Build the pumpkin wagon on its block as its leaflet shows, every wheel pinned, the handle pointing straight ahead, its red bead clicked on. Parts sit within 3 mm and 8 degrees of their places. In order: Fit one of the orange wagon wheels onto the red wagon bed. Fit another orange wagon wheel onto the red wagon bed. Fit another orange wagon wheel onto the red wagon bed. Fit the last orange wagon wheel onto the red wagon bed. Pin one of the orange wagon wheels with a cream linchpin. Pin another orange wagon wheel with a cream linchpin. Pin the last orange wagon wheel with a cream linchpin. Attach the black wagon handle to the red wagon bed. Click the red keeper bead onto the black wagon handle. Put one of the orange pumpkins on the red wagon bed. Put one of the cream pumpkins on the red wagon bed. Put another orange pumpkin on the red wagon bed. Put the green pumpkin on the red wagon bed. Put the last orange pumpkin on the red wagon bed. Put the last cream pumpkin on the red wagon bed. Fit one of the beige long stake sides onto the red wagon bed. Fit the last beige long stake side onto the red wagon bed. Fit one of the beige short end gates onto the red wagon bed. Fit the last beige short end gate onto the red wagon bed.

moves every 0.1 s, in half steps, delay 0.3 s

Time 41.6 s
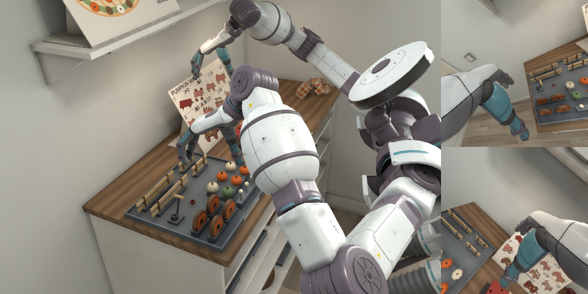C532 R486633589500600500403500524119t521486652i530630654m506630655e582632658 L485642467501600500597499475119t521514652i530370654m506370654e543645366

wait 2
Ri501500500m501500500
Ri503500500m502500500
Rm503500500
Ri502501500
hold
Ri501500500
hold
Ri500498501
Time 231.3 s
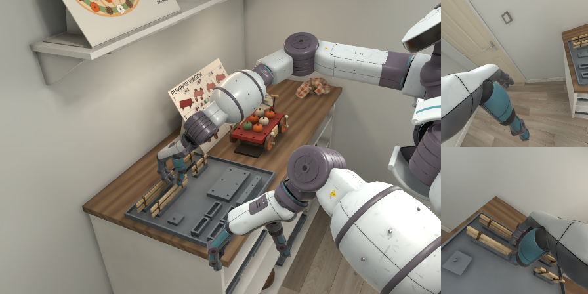C532 R446703527500600500412500548017t521539654i534577655m509577654e561615578 L505657396500600500600500508119t521514652i530370654m506370654e600632309

Rt500504500i500495500m500495500
Rt500499500i500494500m500495500
Rt500506498i499497499m500498499
Rt501514495i498495497m499496497
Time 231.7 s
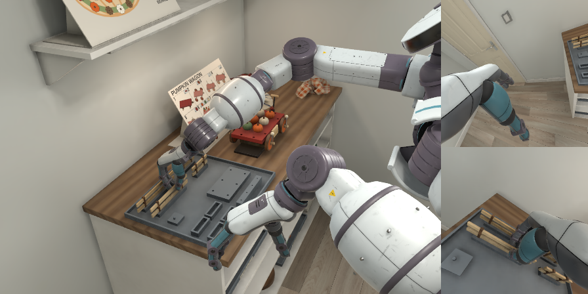C532 R446708527499600500412500548005t522545653i534570655m509571655e561618578 L505657396500600500600500508119t521514652i530370654m506370654e600632309

R500498500t502520493i498494496m499494496
R500482500e502484501
R502462501i499491497m500492496e502472501
R504444506e507464508
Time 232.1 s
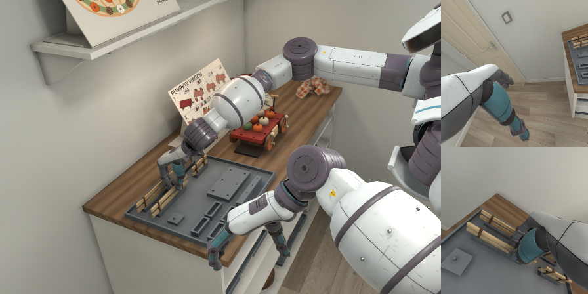C532 R446708527499600500412500548002t521546653i533568655m509568654e561618578 L505657396500600500600500508119t521514652i530370654m506370654e600632309

R509436513e515462519
R523444534e527464539
R537450555e541464557
R550462577e555468573
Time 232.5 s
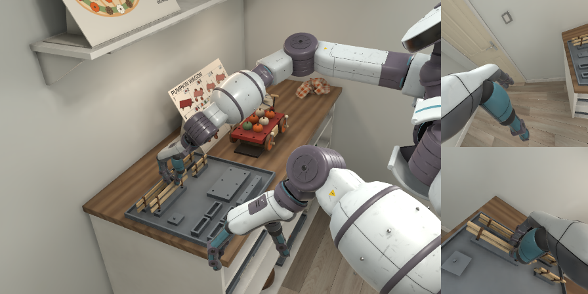C532 R446701527499600500412499548001t522547653i534568654m510569654e562613579 L505657396500600500600500508119t521514652i530370654m506370654e600632309

R558466588e562468577
R563474593e570470578
R563476593e572476575
R563482593e576486575
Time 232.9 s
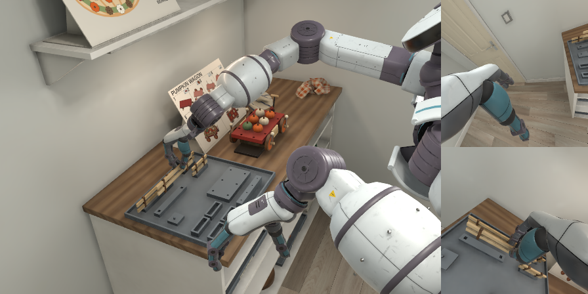C532 R453690537499600500412499548001t522547653i534568655m510569654e569605589 L505657396500600500600500508119t521514652i530370654m506370654e600632309

R563482593e577484569
R565486594e579490565
R564482595e582486560
R565490596e583496558
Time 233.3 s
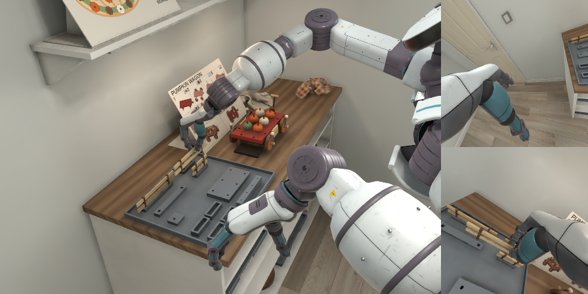C532 R466685557499600500412499548001t522547653i534568655m510569654e585600606 L505657396500600500600500508119t521514652i530370654m506370654e600632309

R563488593e587498554 Le500498500
R563492593e585498550
R562482594e585490544
R566496594e587502540
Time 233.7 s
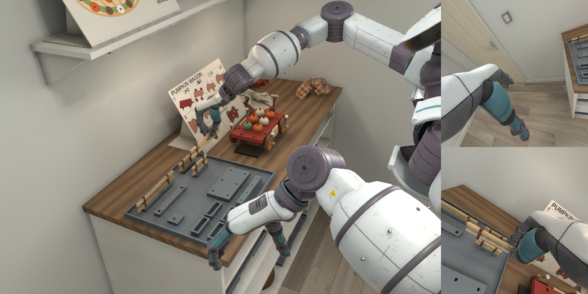C532 R480682577499600500412499548001t522547653i534568655m510569654e602598619 L505657396500600500600500508119t521514652i530370654m506370654e600632309

R565490594e589504537
R565494594501500498500e585508532
R564496595e585506528
R563496593
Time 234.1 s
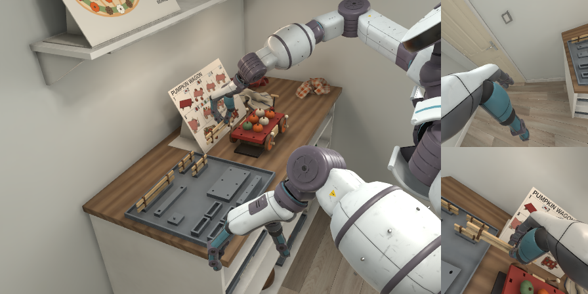C532 R493680596499600500412499548001t522547653i534568655m510569654e621598628 L505657396500600500600500508119t521514652i530370654m506370654e600632309

R563498593
R559500586e577512517
R553504576e563512512
R539512556e546510508
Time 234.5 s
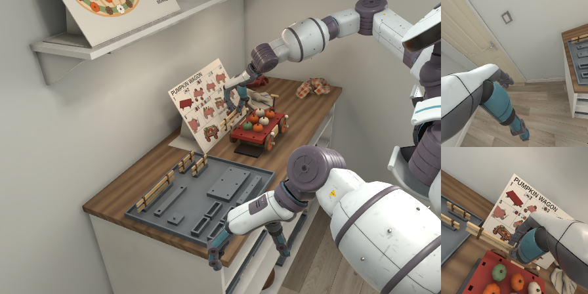C532 R506679616500600500412500548001t522547653i534568655m510569654e639600635 L505657396500600500600500507119t521514652i530370654m506370654e600632309

R526526538
R511532519
R504534506
R500522500
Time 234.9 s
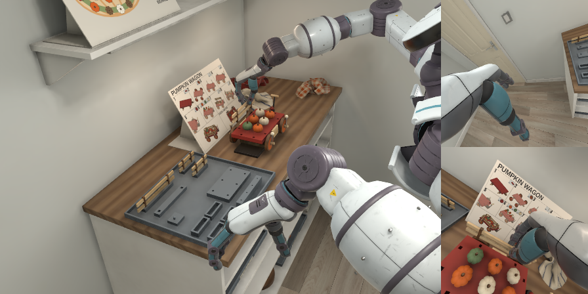C532 R517680631500600500412500548001t522547653i534568655m510569654e653603638 L505657397500600500600500507119t521514652i530370654m506370654e600632309

hold
Rt503516495
hold
R500502500
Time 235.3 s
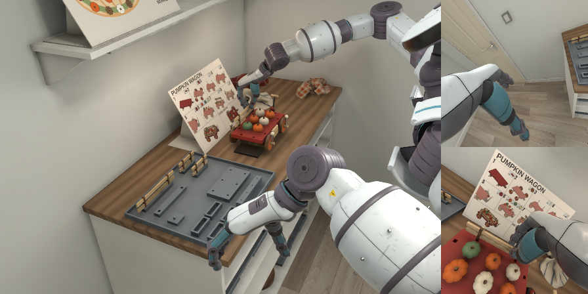C532 R519686634500600500412500548001t522547653i534568655m510569654e654605638 L505657397500600500600500508119t521514652i530370654m506370654e600632309

R503508499503502504500
R505512498504504509500
R506512496
R504508497
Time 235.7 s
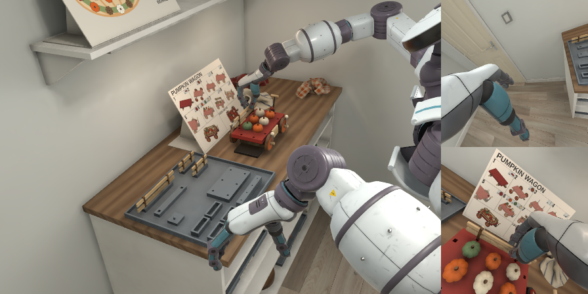C532 R519686634500600500412500548001t522547653i534568655m510569654e654606638 L505657396500600500600500508119t521514652i530370654m506370654e600632309

R500510500
R497512501
hold
R500502500
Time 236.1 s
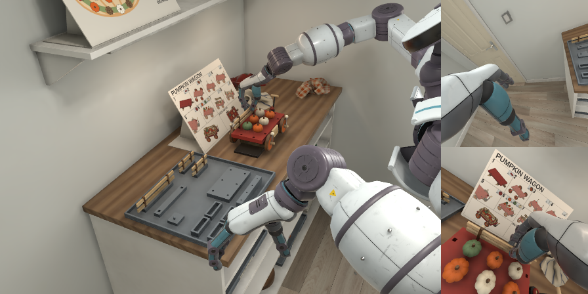C532 R520688633496600502413495549001t522547653i534568655m510569654e656607639 L505657397500600500600500508119t521514652i530370654m506370654e600632309

hold
hold
R500506500t502513496i498494498m499494498
R500512500t501504499i499498499m499498499e494498499
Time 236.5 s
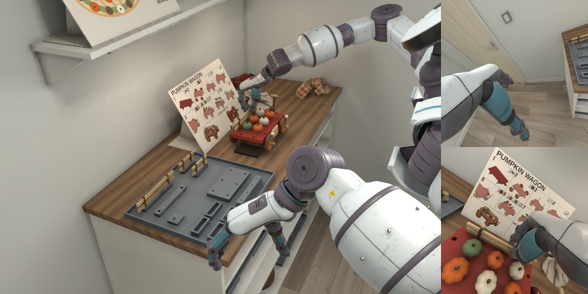C532 R519690633496600502413495549001t522547653i534568655m510569654e656608639 L505657397500600500600500508119t521514652i530370654m506370654e600632309

R500512500t500499500i501500500m500500499
Ri500501500m500501500
Ri500501500
Rt500500499i500501500m500501500
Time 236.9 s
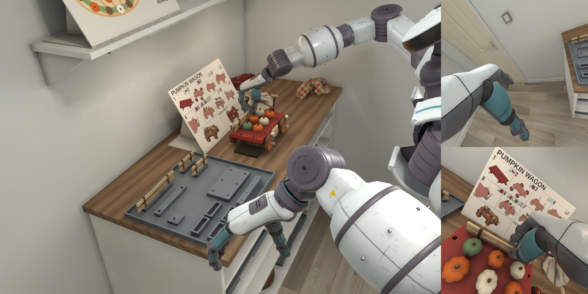C532 R520691633496600502413495549002t522547653i534569655m510569655e655608639 L505657396500600500600500508119t521514652i530370654m506370654e600632309

Rt500497500i500503500m500503500
R500496500t500493500i500506500m500507500
R500480500
R497464496t500499500i499501500m500501500
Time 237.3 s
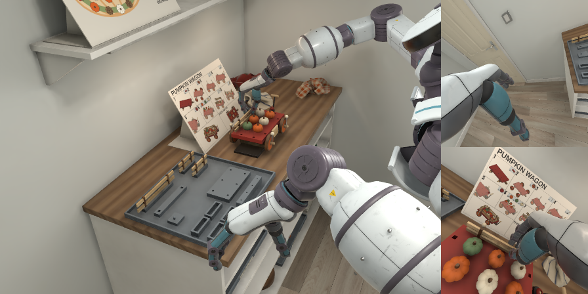C532 R519692633496600502413495549005t522545653i534571655m510571654e655608639 L505657396500600500600500508119t521514652i530370654m506370654e600632309

R488456487t500499500i499502500m499501500
R476458472t500499500
R457468451m500502500e453476492
R440480433m500501500e430476487
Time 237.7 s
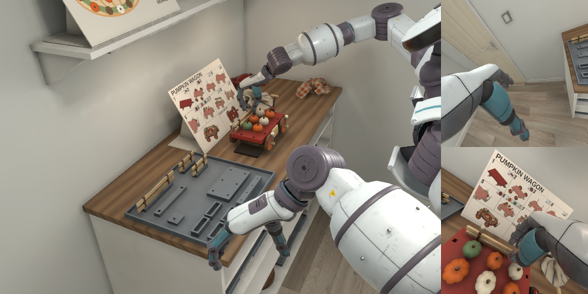C532 R519687633496600502413495549015t522540653i534575655m510576654e656607639 L505657397500600500600500508119t521514652i530370654m506370654e600632309

R430492422e415478481
R426500415e407486480
R426502415e405490474
R426506415498500499500e405496470
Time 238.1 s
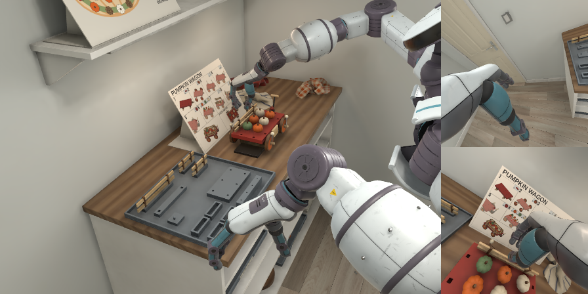C532 R510681622496600502413495549018t522539653i533577655m509578654e647603637 L505657396500600500600500508119t521514652i530370654m506370654e600631309

R427510414e407496466
R426508415e407498462
R426512415500498500500e407500457
R427516414
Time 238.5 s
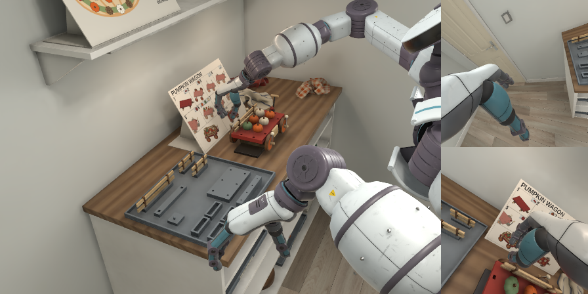C532 R494682604497600501413497549019t522539653i533577655m509578654e627600631 L505657396500600500600500508119t521514652i530370654m506370654e600632309

R426514415500500500500
R428518416e411512446
R428516416500500500500e414506440
R428518416e416512437
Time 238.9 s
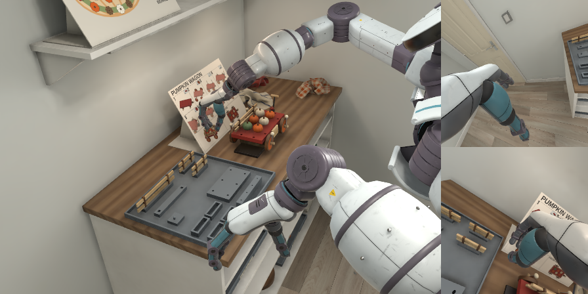C532 R479684586498600501413497549019t522539653i533577655m509578655e608601623 L505657396500600500600500508119t521514652i530370654m506370654e600631309

R428518416500498500500e419516434
R428518416e421522430
R428520416500500500500e425522426
R428524416498500499500e429528423
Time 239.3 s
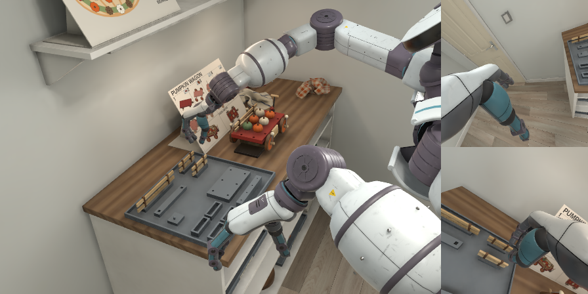C532 R464688569499600501413498549019t522539653i533577655m509578655e589603610 L505657396500600500600500508119t521514652i530370654m506370654e600632309

R428522416e430526417
R430524417e435530415
R435522424e442528416
R445526436
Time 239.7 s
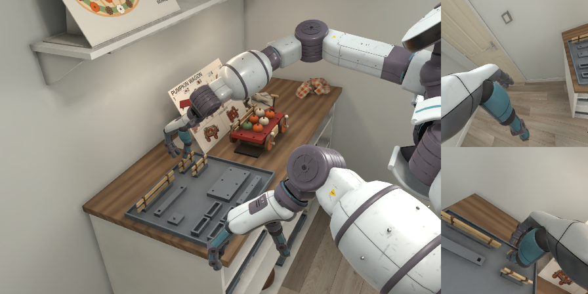C532 R449693551500600500412500548019t522539653i533577655m509578655e573608595 L505657396500600500600500508119t521514652i530370654m506370654e600632309

R460524455
R476522472
R488510487
hold
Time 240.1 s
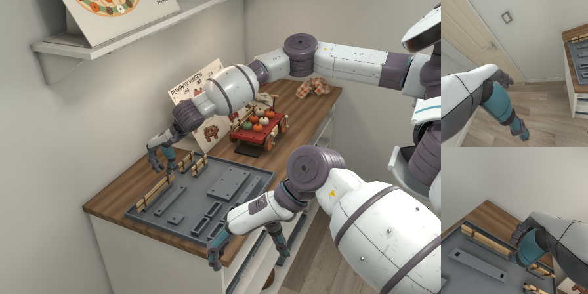C532 R436698536500600500412500548019t522539653i533577655m509578655e561614577 L505657396500600500600500508119t521514652i530370654m506370654e600632309

R500500500
hold
hold
hold
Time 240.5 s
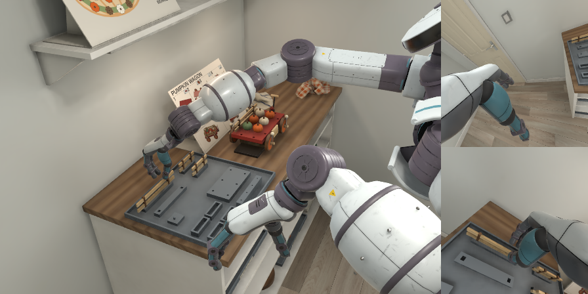C532 R434700534500600500412500548019t522539653i533577655m509578655e558617572 L505657397500600500600500508119t521514652i530370654m506370654e600632309

R496518503
R495534502501498498500t500501500i500498500m500498500
R496542500t500504500i500494500m500495500
R496532500500500500500m500495500e496514491
R499520502t500504500i500494500m500495500
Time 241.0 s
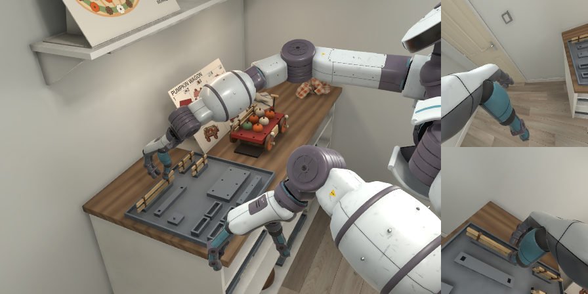C532 R433701534499600500412499548019t522539653i533577655m509578655e558618572 L505657396500600500600500508119t521514652i530370654m506370654e600632309

Rt500504500i500494500m500495500
Rt500504500i500494500m500495500
Rt499504500i500495499m500495500
Rt500502499m500499499
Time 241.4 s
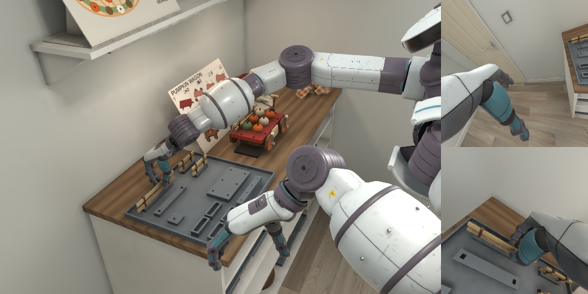C532 R433708534500600500412500548009t522542653i533571655m509572655e557622570 L505657396500600500600500508119t521514652i530370654m506370654e600632309

Rt501509497i499495498m500497498
Rt502516495i498492497m499494497
Rt502518494i498491497m499493497
R500498500i498490496
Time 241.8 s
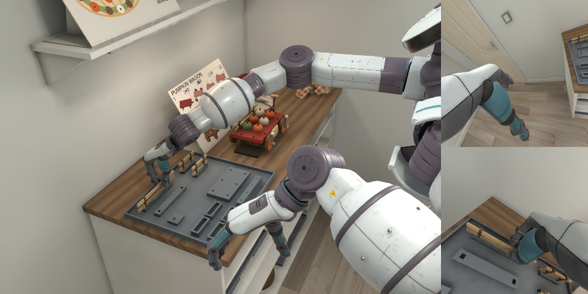C532 R433708534500600500412500548003t522544654i534567655m509568655e557622570 L505657396500600500600500508119t521514652i530370654m506370654e600632309

R500482500m500493496
R502462501
R507442504i497490496
R515436510e513456522
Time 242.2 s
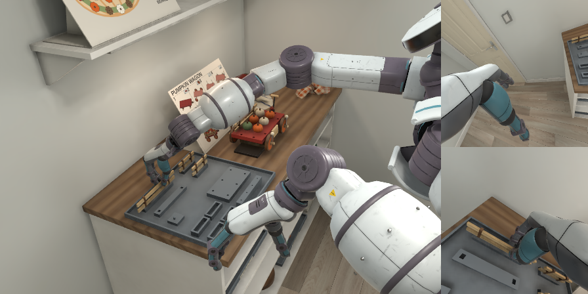C532 R433708534500600500412500548001t522546653i534567655m509567654e557622571 L505657396500600500600500508119t521514652i530370654m506370654e600632309

R534438526e525452544
R553448541e541452566
R572458557e553454581
R582462564e564454586
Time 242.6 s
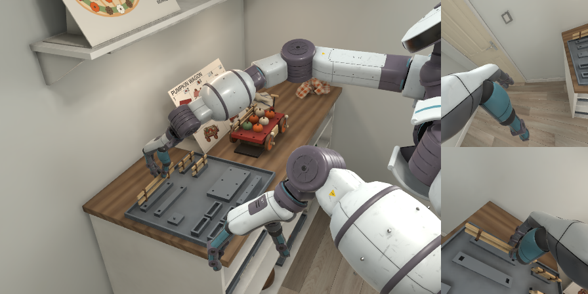C532 R434697535500600500412500548001t522546653i534566655m510567654e559616574 L505657396500600500600500508119t521514652i530370654m506370654e600632309

R589468568e570462587
R589472568e577470587
R589474568e578474580
R589480568e579478574
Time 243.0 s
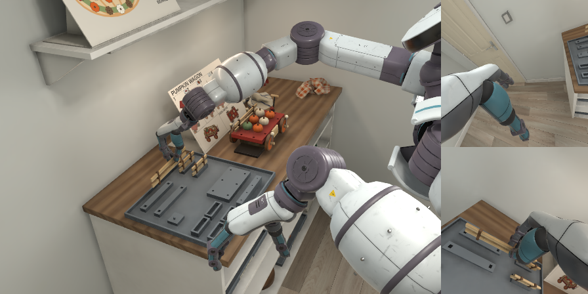C532 R448688545499600500412499548001t522546653i534566655m510567654e569606589 L505657396500600500600500507119t521514652i530370654m506370654e600632309

R588480570e583476570
R590482571e591480569
R592482571e594486566
R592484570e594488562
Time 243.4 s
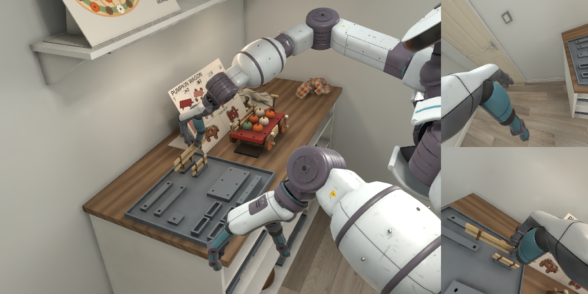C532 R466682559499600500412499548001t522546653i534566655m510567654e586600607 L505657396500600500600500508119t521514652i530370654m506370654e600632309

R592486570e596490554
R591486569e602494552
R590490571e603500548
R592490571e606500543 Le496500503
